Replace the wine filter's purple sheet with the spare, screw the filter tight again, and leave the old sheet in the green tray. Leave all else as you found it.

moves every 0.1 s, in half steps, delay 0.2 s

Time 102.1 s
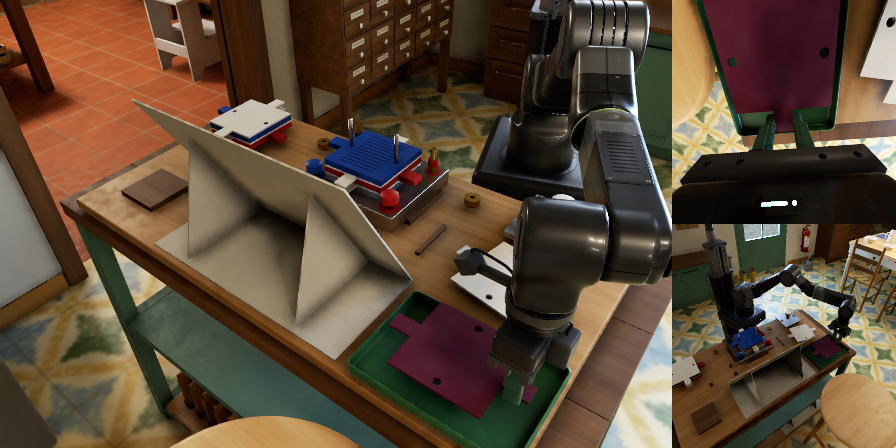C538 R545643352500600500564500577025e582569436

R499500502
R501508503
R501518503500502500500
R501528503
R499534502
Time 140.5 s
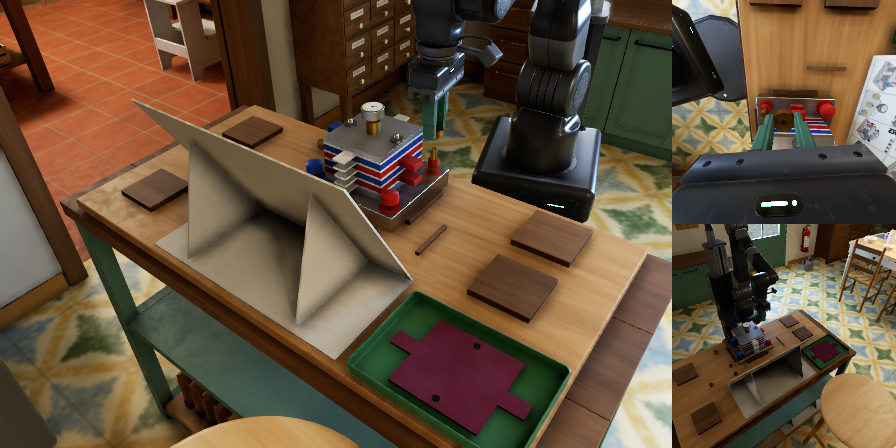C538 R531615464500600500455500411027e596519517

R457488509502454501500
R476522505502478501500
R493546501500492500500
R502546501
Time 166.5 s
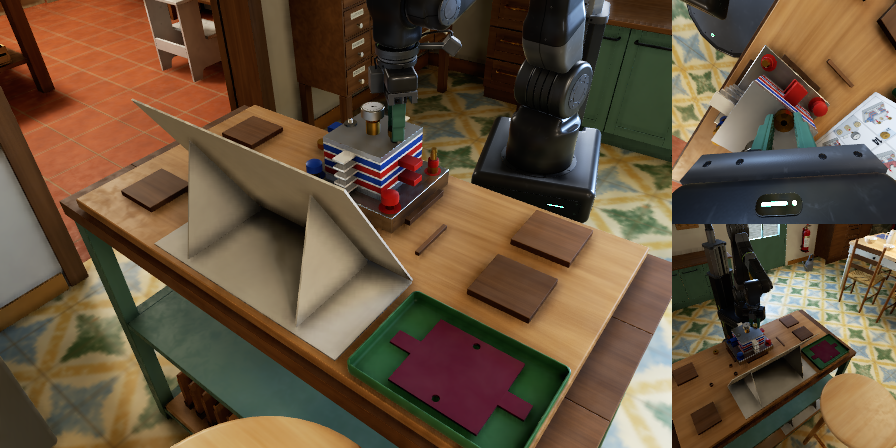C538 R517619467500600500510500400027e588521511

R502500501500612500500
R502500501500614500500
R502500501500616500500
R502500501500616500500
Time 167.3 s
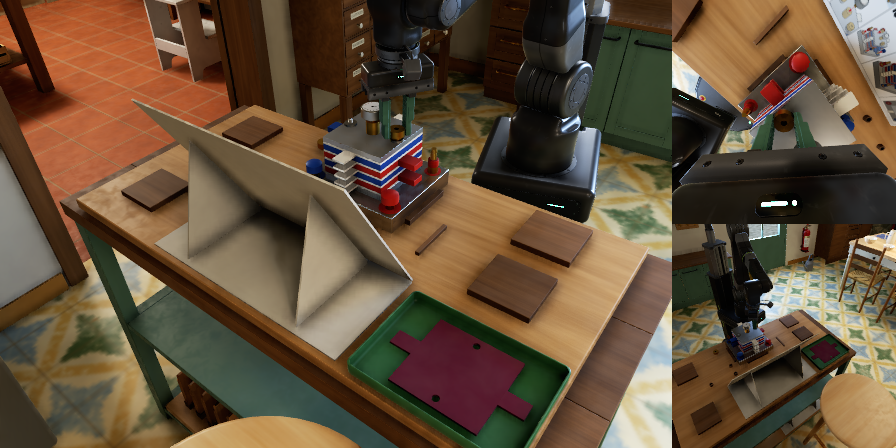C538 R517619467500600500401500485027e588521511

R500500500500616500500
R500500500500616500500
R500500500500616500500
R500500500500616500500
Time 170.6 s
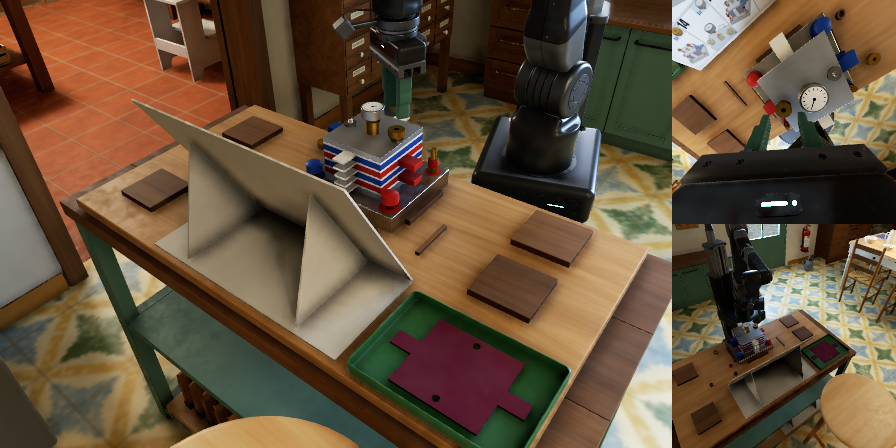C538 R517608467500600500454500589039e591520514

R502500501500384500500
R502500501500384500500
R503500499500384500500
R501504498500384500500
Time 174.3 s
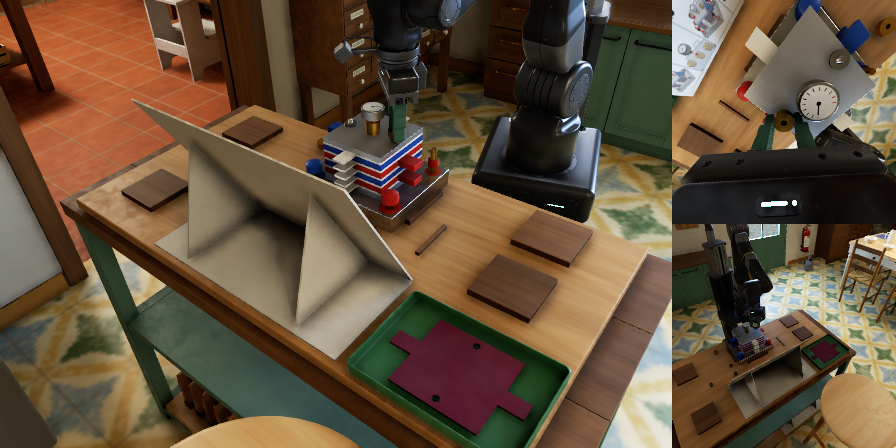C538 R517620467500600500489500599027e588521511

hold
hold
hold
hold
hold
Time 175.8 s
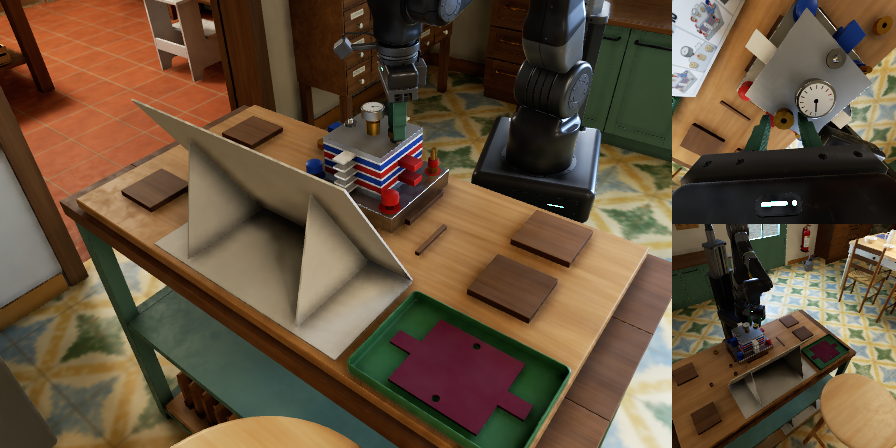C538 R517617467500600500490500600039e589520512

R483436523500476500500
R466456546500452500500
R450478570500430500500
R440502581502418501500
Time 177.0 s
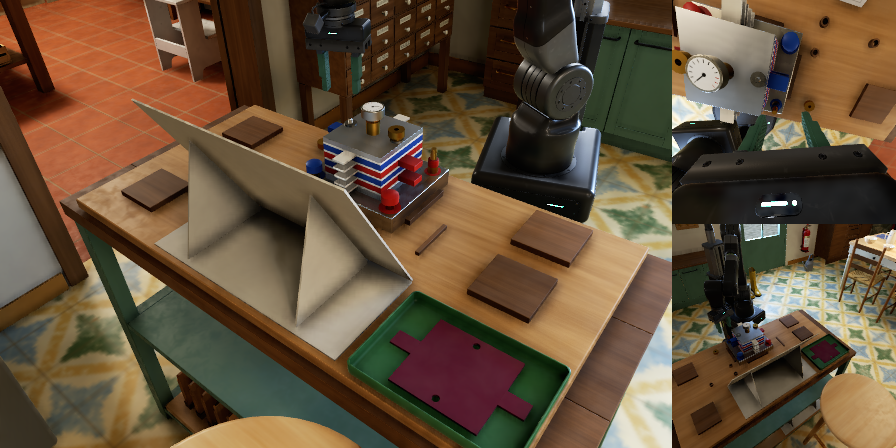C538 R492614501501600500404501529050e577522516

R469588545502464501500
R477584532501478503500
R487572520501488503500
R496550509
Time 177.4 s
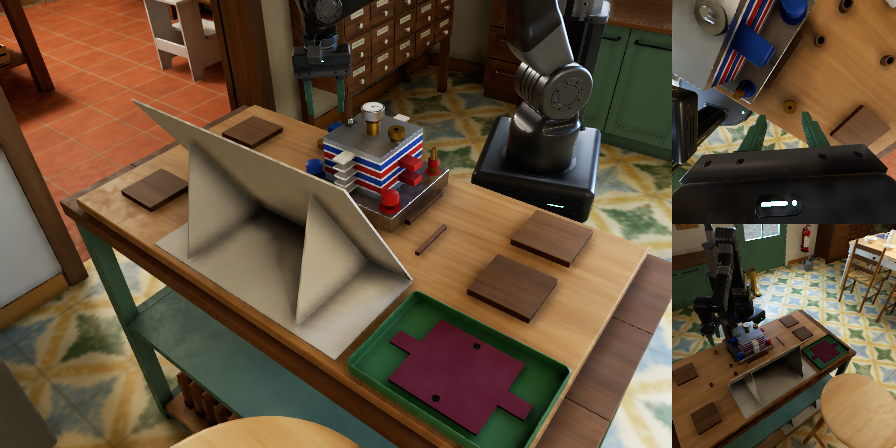C538 R484632513501600500400501495050e563527516

R500530504
R502512501
hold
hold
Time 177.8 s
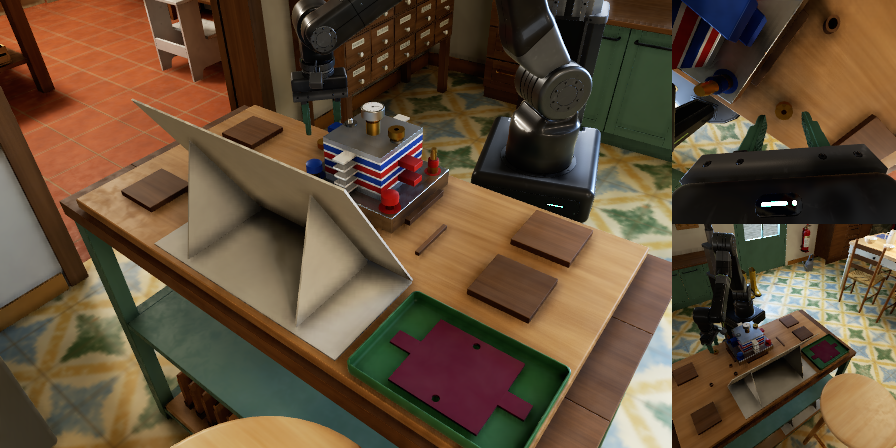C538 R482643516500600500401500490050e556530515

hold
R501506498
R501514498
R502526501
R502532501
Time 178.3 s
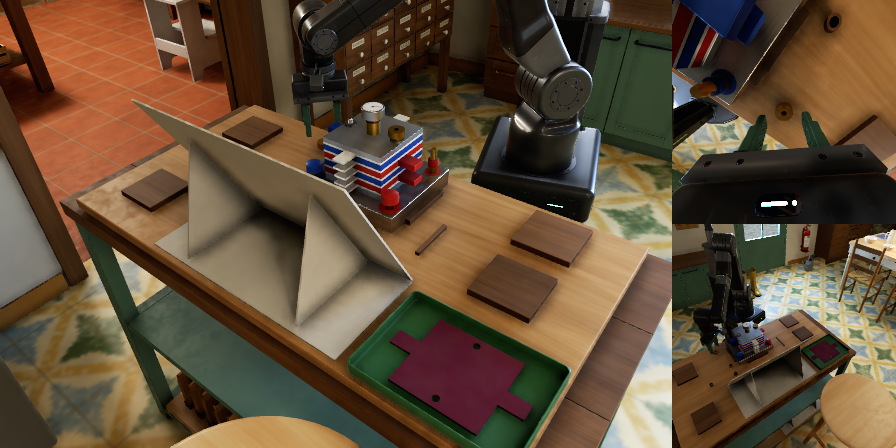C538 R482644516500600500400500490050e556530515

R502526501
R501516498
R503508499
hold
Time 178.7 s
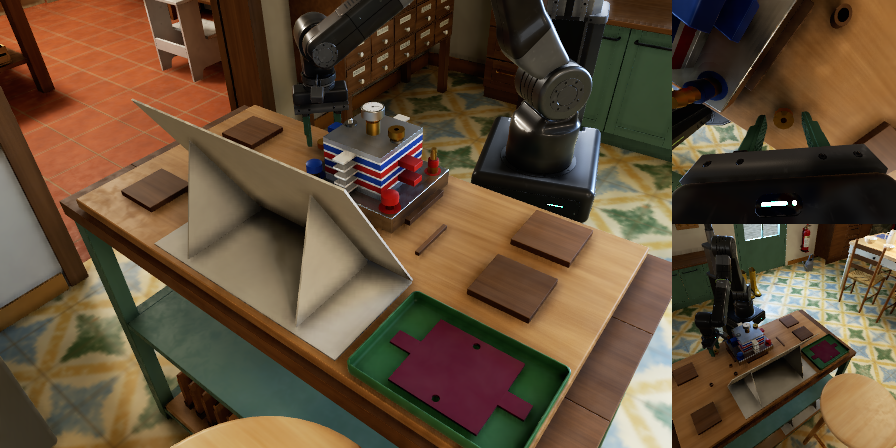C538 R482650516500600500400500490050e553532515

hold
R502498501498500499460
R502498501498500499460
R500498500500500500460
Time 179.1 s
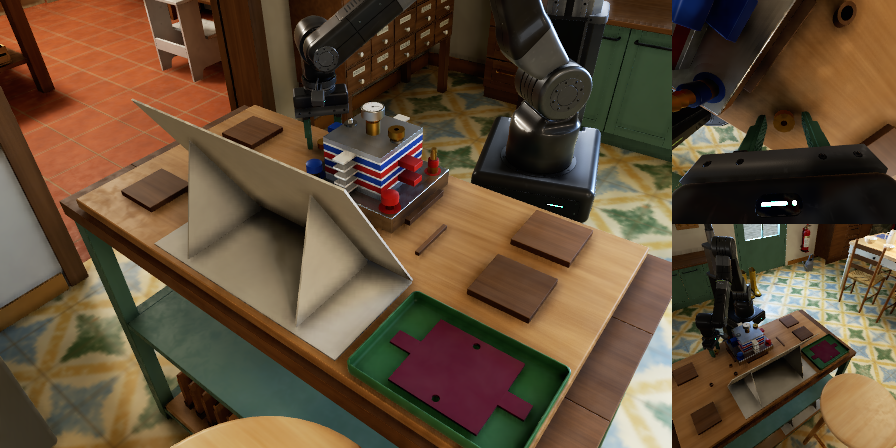C538 R482652516500600500400500490050e552532514

hold
R503500499500500500463
hold
hold
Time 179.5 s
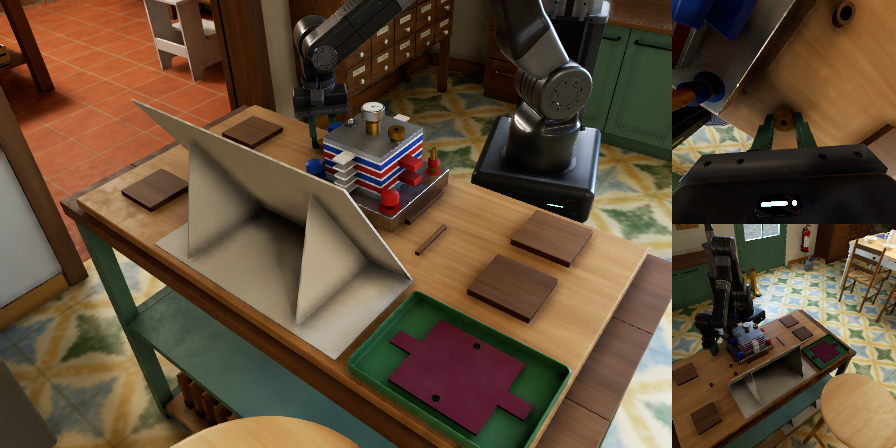C538 R482651516500600500400500490027e552532514

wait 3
R502488501
R502472501
R501450498500498500500
R503434493500490500500
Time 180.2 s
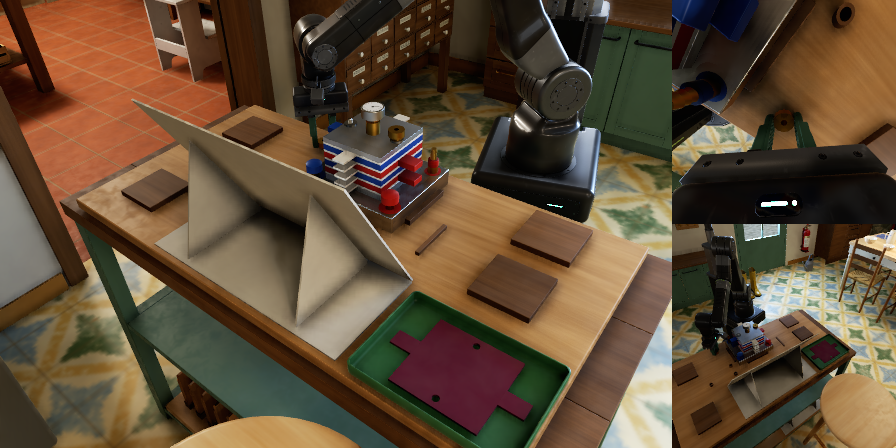C538 R482650516500600500400500490027e552532515

R512418477500464500500
R523412458500436500500
R529410443500414500500
R533414436500402500500
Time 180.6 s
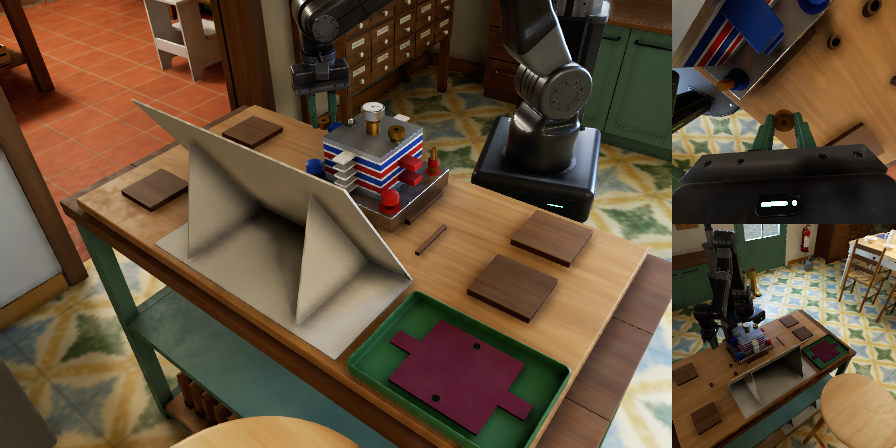C538 R483635512500600500404500472027e560528515

R534416432500396500500
R536422428500396500500
R535428430498400499500
R533438434498408499500
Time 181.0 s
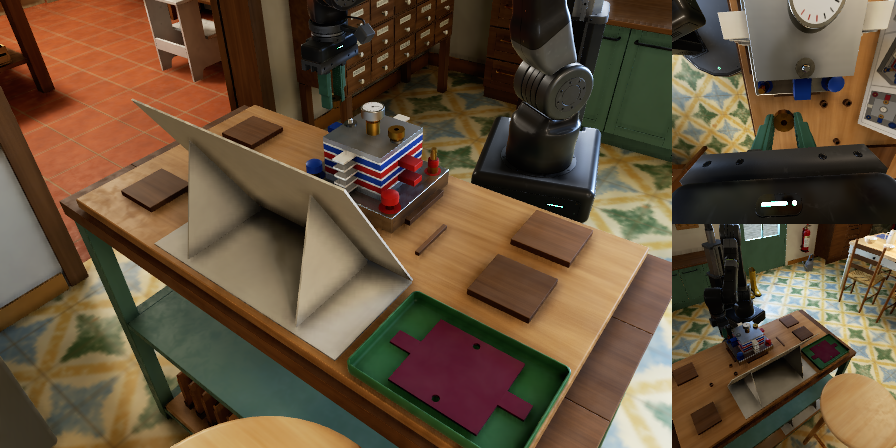C538 R490617498500600501447500415027e573523514

R528460447498430499500
R522488460500454500500
R512524479500478500500
R505546493
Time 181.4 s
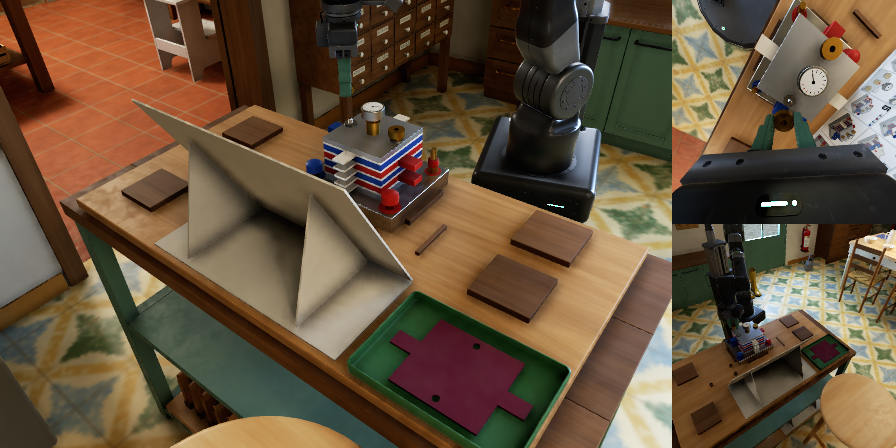C538 R496606486500600500504500400027e580522513

R503546499
R502532501500500500500
R502516501
hold
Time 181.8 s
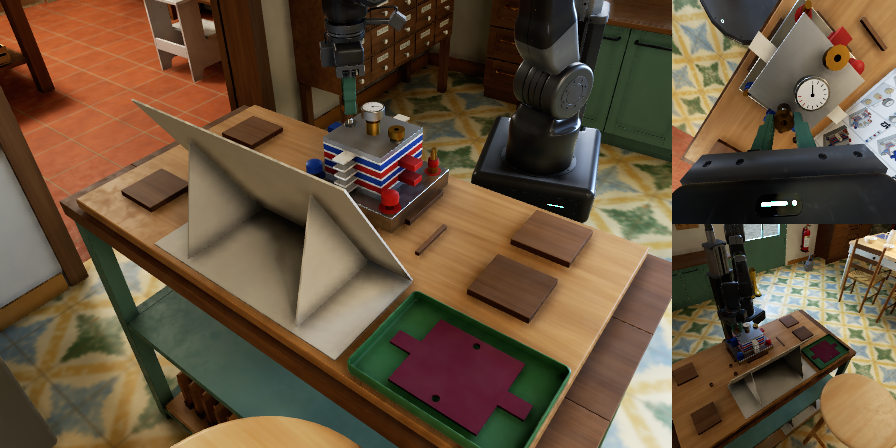C538 R497615484500600500510500400027e579522512

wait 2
R503502499
R503508499
R502510501
R502510501500508500500
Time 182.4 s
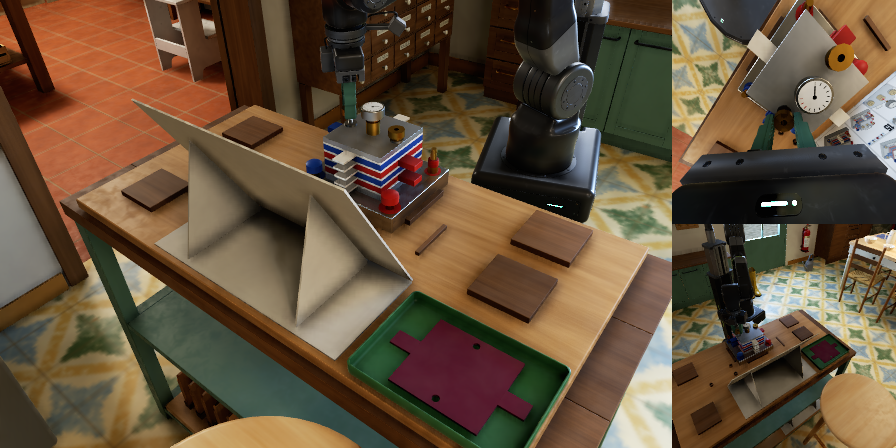C538 R497616484500600500510500400027e578522511

R502506501500548500500
R502502501500590500500
R502502501500612500500
R502502501500616500500
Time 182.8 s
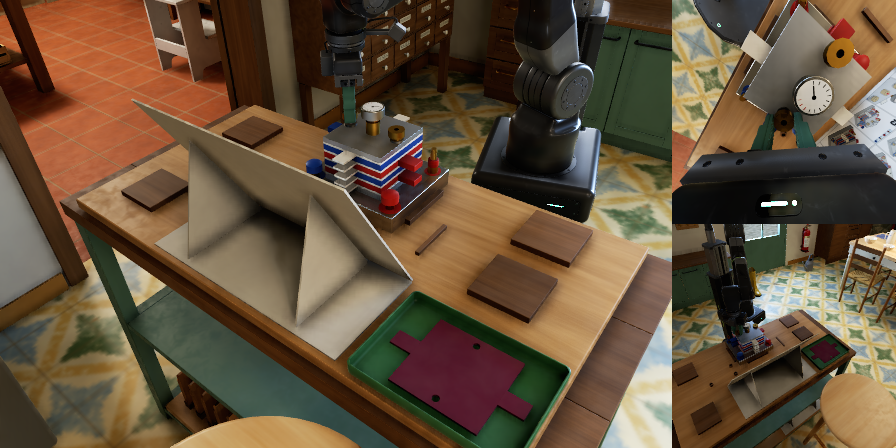C538 R497618484500600500496500400027e577523511

R503502499500616500500
R503502499500618500500
R503502499500618500500
R503502499500618500500
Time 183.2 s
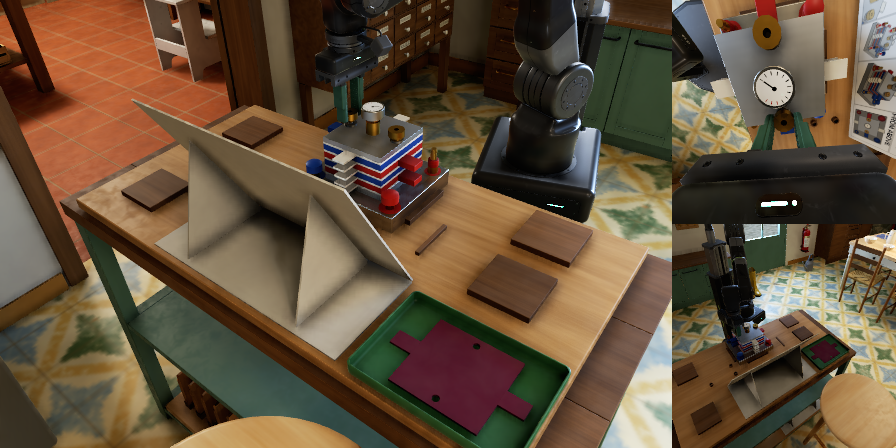C538 R497618484500600500423500436027e577523511

R503502499500616500500
R503502499500616500500
R503502499500618500500
R503502499500618500500
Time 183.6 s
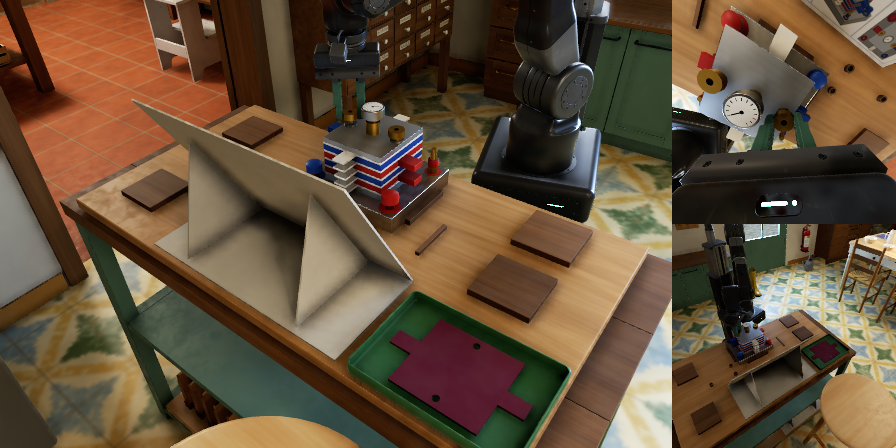C538 R497618484500600500401500516027e577523511

R501502498500616500500
R501502498500616500500
R500502500500618500500
R500502500500618500500
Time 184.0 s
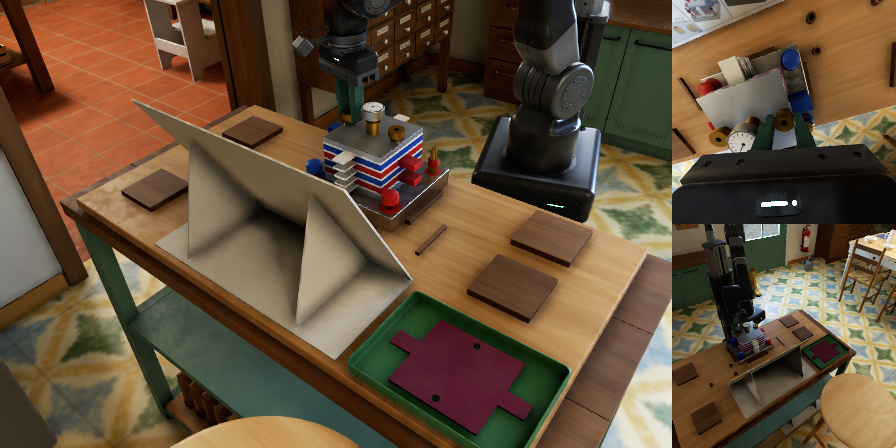C538 R497618484500600500447500585027e577523511

R500502500500618500500
R500502500500616500500
R500502500500616500500
R500502500500618500500
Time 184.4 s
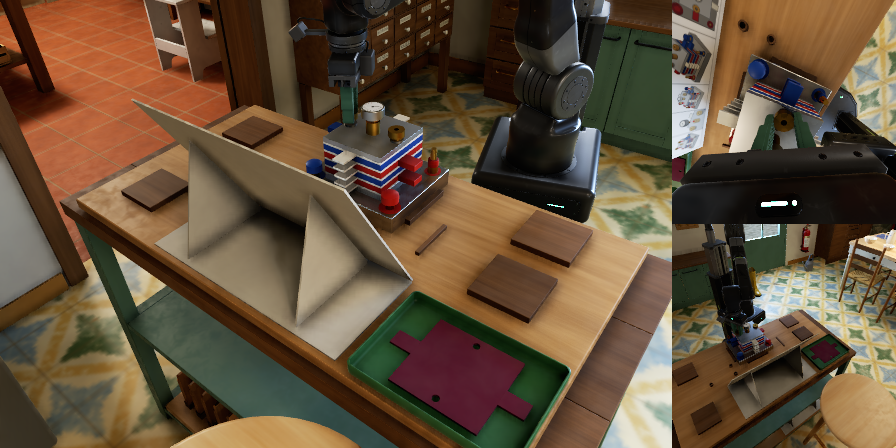C538 R497618484500600500530500595027e577523511

R500502500500618500500
R502502501500610500500
R502502501500570500500
hold
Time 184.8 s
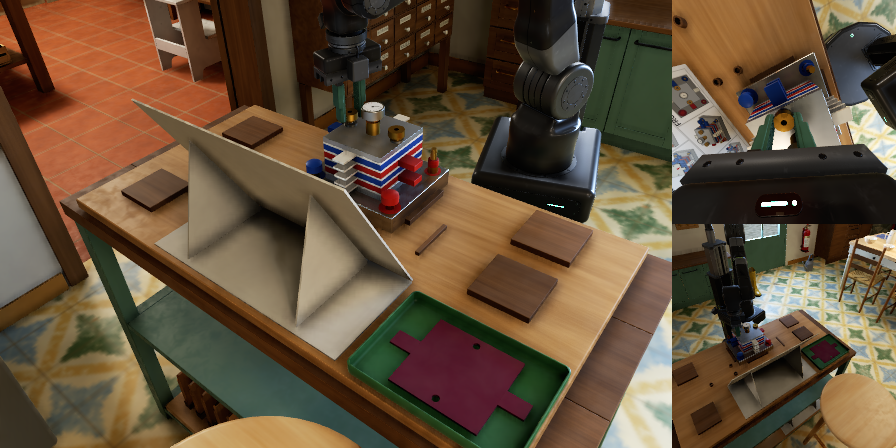C538 R497618483500600500592500540027e577523511

hold
hold
R502502501500502500512
hold
R502502501500500500500
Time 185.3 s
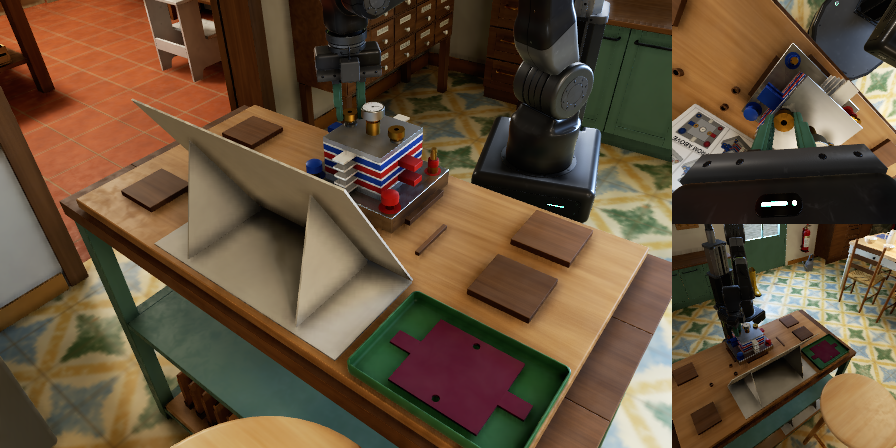C538 R497618483500600500599500510027e577523511

hold
hold
hold
R502494501500474500500
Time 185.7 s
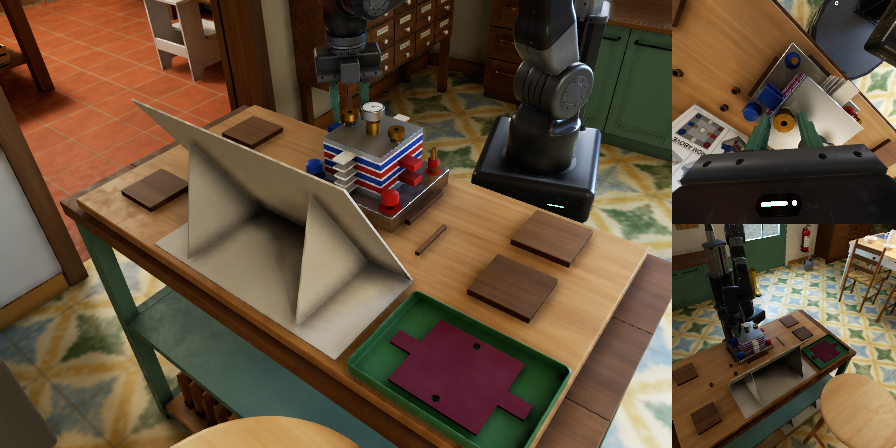C538 R497619483500600500600500510039e577523511

R502484501500428500500
R502470501500396500500
R502460501500386500500
R502458501500386500500
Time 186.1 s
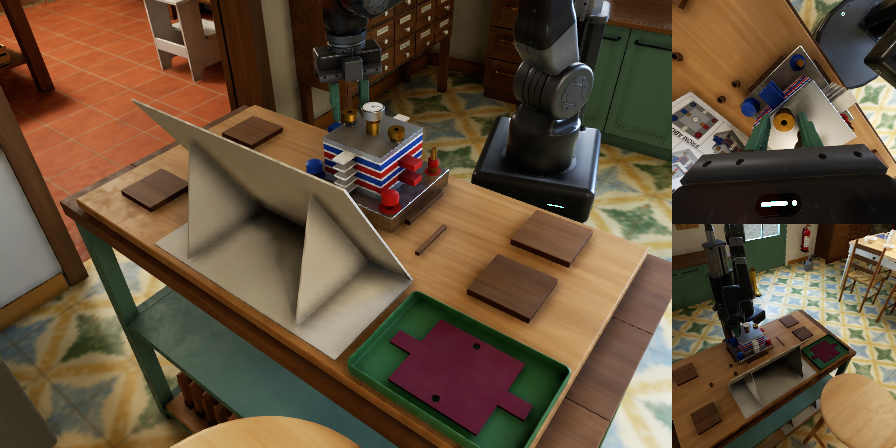C538 R497617484500600500594500533039e578523511

R502460501500384500500
R502470501500384500500
R502482501500384500500
R503492499500384500500
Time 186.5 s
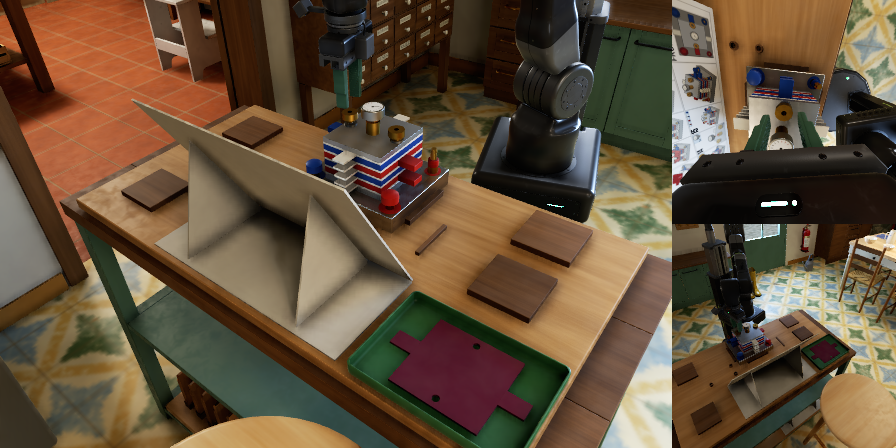C538 R497609484500600500538500593039e580522513

R503498499500384500500
R502500501500384500500
R500500500500384500500
R500498500500384500500
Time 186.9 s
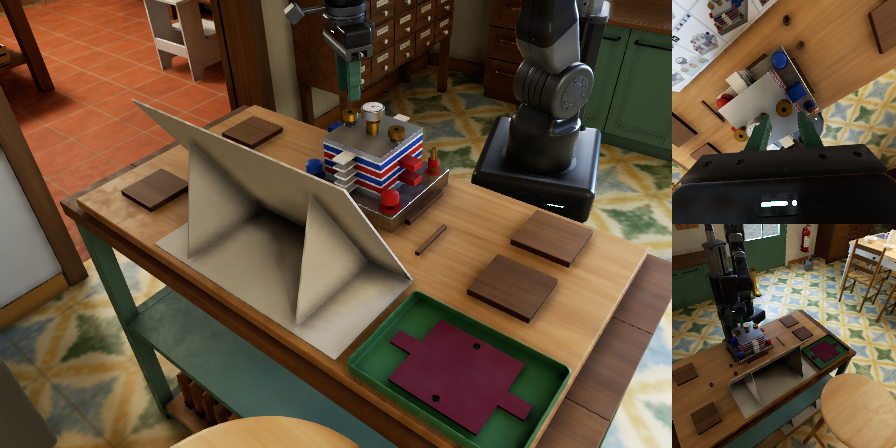C538 R497607484500600500454500589039e581522513

R503498499500384500500
R502500501500386500500
R502502501500386500500
R502512501500384500500
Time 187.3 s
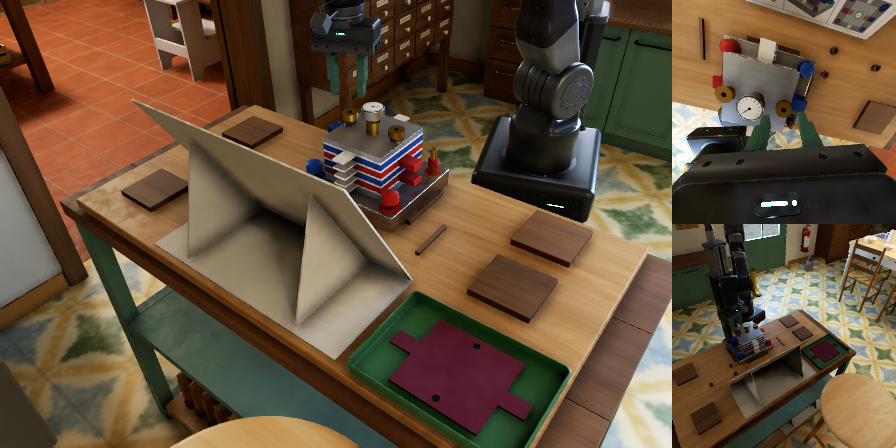C538 R497607484500600500403500524039e580522513

R503524499499384502500
R503534499499384502500
R502540501500384500500
R502538501500384500500
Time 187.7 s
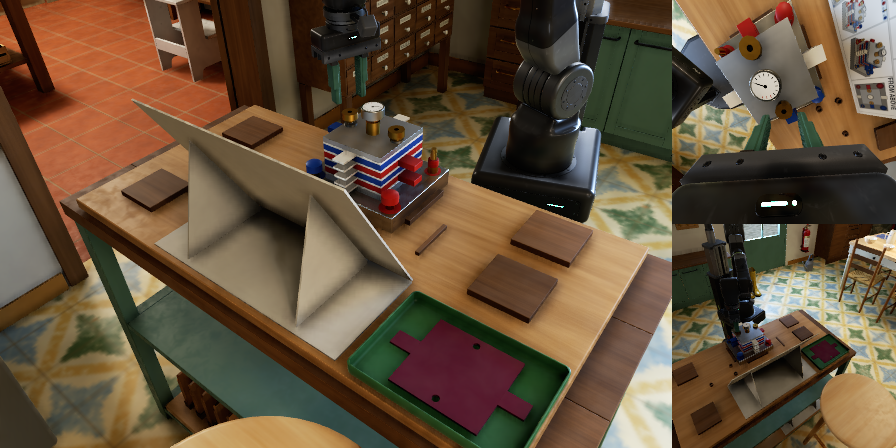C538 R497610484500600500418500442039e580522512

R502528501500384500500
R502516501499410502461
R502508501499456502500
hold
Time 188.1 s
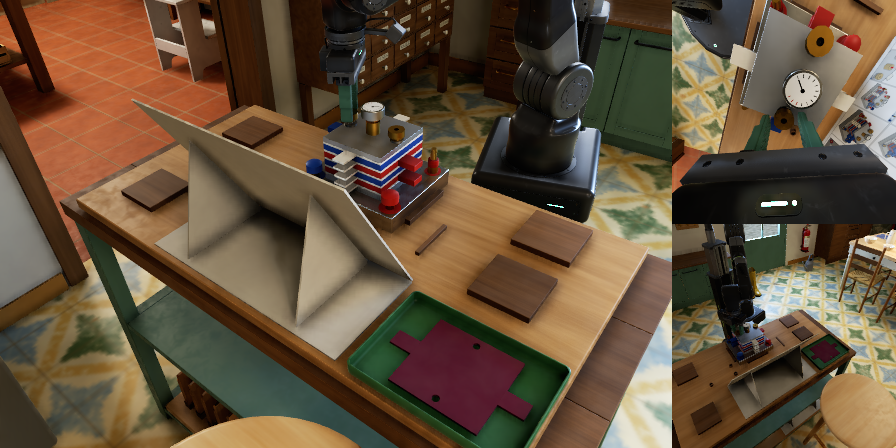C538 R497617484501600500490500400039e577523511

hold
R502498501500500500500
hold
R502498501500526500500
R502498501500572500500
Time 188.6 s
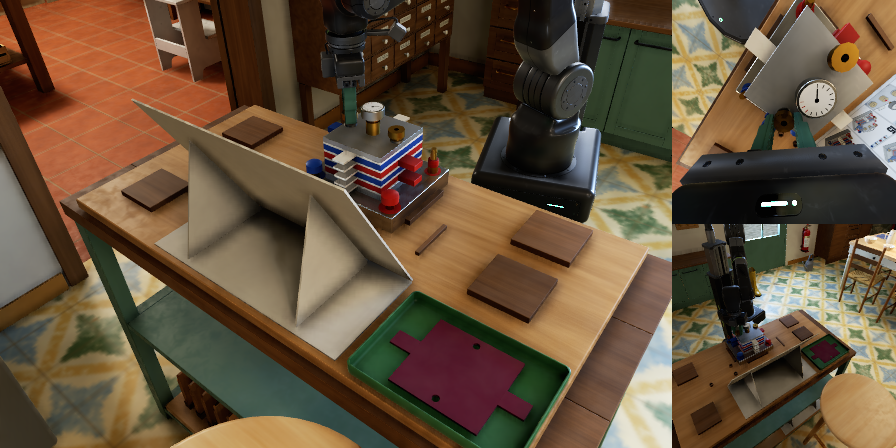C538 R497619484500600500510500401027e577523511

R502498501500604500500
R503498499500614500500
R503498499500616500500
R503498499500616500500
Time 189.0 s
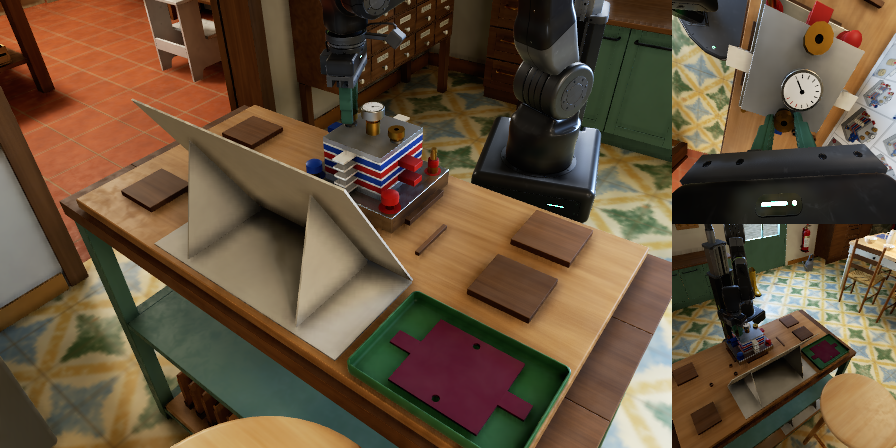C538 R497619484500600500466500406027e577523511

R503498499500616500500
R503498499500616500500
R503498499500616500500
R503498499500616500500
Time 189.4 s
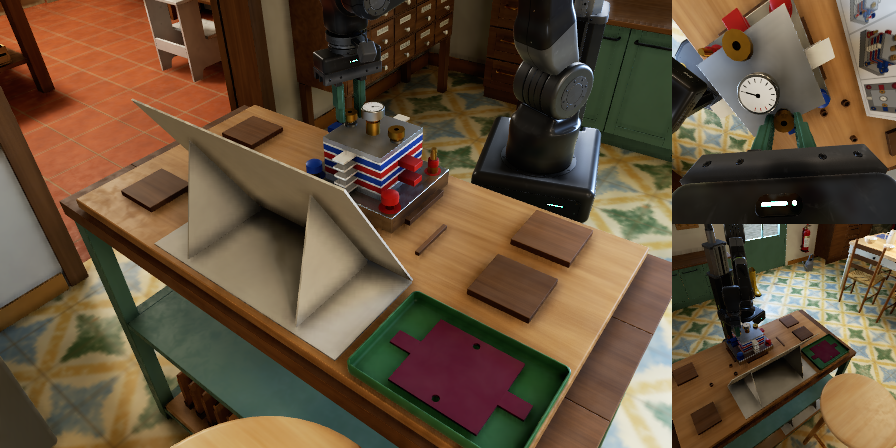C538 R497619484500600500407500464027e577523511

R502498501500616500500
R502498501500616500500
R502498501500616500500
R501498498500616500500
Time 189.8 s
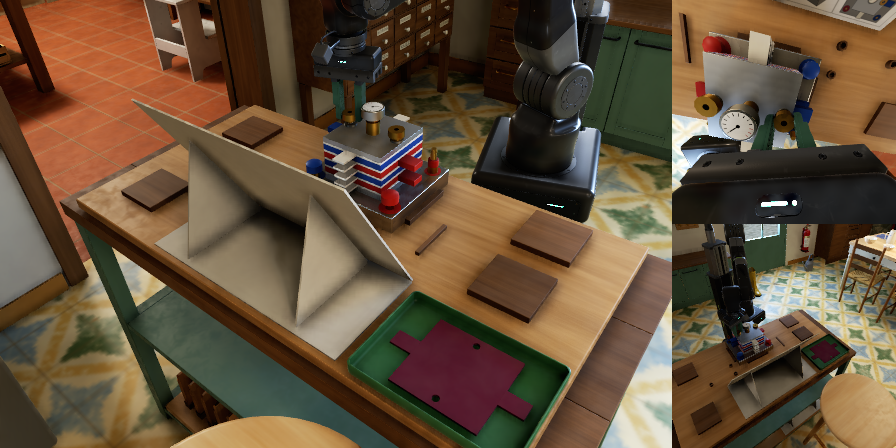C538 R497619484500600500412500547027e577523511

R500498500500616500500
R500498500500616500500
R500498500500616500500
R500498500500616500500
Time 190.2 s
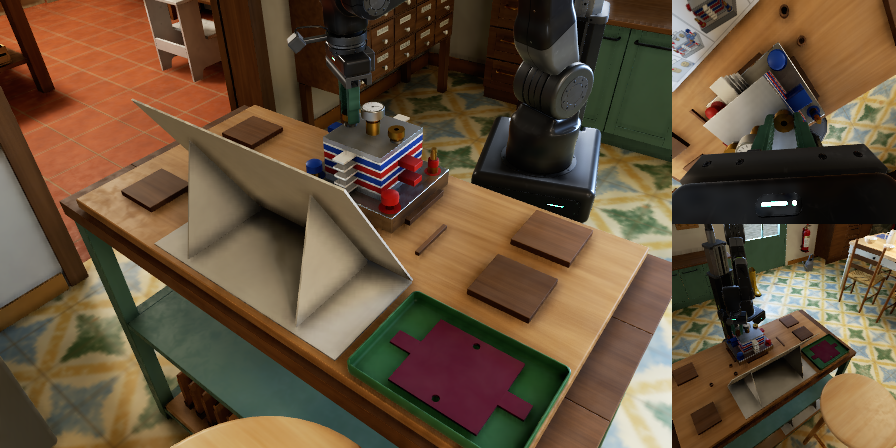C538 R497619484500600500468500595027e577523511

R502498501500616500500
R502498501500616500500
R502498501500616500500
R502498501500616500500
